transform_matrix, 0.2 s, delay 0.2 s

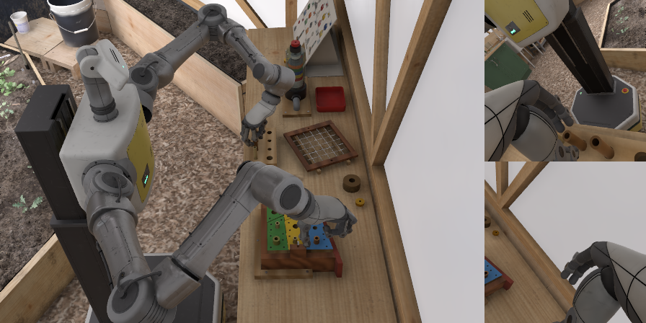R 612 -383 342, 0 0 -100, 94 34 0, 66, tips 12 10 134, 25 92 135, 7 92 135, -11 43 71. L 442 249 83, 0 0 -100, 76 65 0, 28, tips 15 -28 134, 26 -73 135, 7 -73 135, -11 -44 71. Base. Camera 517 -1117 1268, -7 73 -69, 100 3 -7
right matrix: -0.345 0.939 -0.002 0.612 0.939 0.345 0.004 -0.383 0.004 -0.001 -1.000 0.342; gripper: 0.066; thumb: 0.012 0.010 0.134; index: 0.025 0.092 0.135; middle: 0.007 0.092 0.135; ring: -0.011 0.043 0.071
left matrix: -0.648 0.762 0.000 0.442 0.762 0.648 -0.002 0.249 -0.001 -0.001 -1.000 0.083; gripper: 0.028; thumb: 0.015 -0.028 0.134; index: 0.026 -0.073 0.135; middle: 0.007 -0.073 0.135; ring: -0.011 -0.044 0.071
base: 0.000 0.000 0.000

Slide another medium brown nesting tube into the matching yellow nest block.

right matrix: -0.345 0.939 -0.002 0.612 0.939 0.345 0.003 -0.383 0.004 -0.001 -1.000 0.343; ring: -0.011 0.044 0.071
left gripper: 0.018; thumb: 0.016 -0.033 0.134; index: 0.026 -0.067 0.135; middle: 0.007 -0.066 0.135
